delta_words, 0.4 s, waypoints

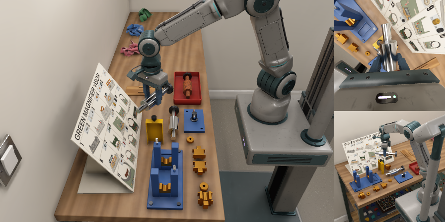R -62 634 821, 0 100 0, -80 0 61, 44. Base. Camera 1684, -1 65 76, 100 2 0

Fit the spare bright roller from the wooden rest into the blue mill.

R right 31 up 24 near 145 ccw 26 close 10 B500500500
